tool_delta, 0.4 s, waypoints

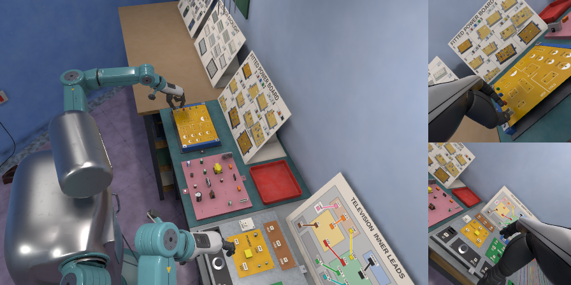R 5 796 296, 0 100 0, 96 0 28, 96, tips 15 -12 123, 21 106 124, 4 106 125. L -137 1001 1060, 5 100 1, -96 5 -28, 7, tips 15 -31 124, 15 -62 125, 7 -43 71. Base. Camera 1916, 3 76 65, 100 -3 0

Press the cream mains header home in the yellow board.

R500500500 L500500500500500500493t500495500i500504500m499500503 B500500500
